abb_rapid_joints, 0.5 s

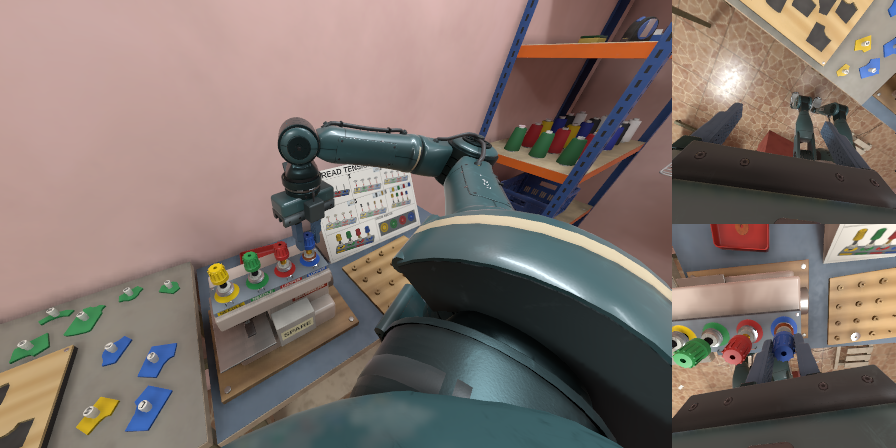R joints 92 75 -80 123 97 -99 61, 359 -312 1021, 0 0 -100, -21 -98 0, 29. L joints -6 114 26 123 120 -92 40, 323 329 1112, 0 0 -100, 0 -100 0, 110. Torso joints 397. Base. Head -51 37. Camera 84 -68 1339, 50 -62 -60, -78 -63 0
T_ROB_R: MoveAbsJ [91.6,74.6,-80.1,123.1,96.9,-99.3,61.4], vmax, fine, tool0;
T_ROB_R: g_MoveTo 28.5;
T_ROB_L: MoveAbsJ [-6.5,113.6,25.7,123.0,119.5,-91.6,40.2], vmax, fine, tool0;
T_ROB_L: g_MoveTo 110.0;
Set_torso [397.1];
Set_base [0.0,0.0,0.0];
Set_head [-51.0,37.1];

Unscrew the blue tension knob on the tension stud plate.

T_ROB_R: MoveAbsJ [92.4,74.5,-81.3,122.6,97.3,-98.8,-2.0], vmax, fine, tool0;
T_ROB_R: g_MoveTo 0.7;
T_ROB_L: MoveAbsJ [-6.6,113.6,25.6,123.1,119.4,-91.5,40.2], vmax, fine, tool0;
Set_torso [398.1];
Set_head [-50.9,37.1];
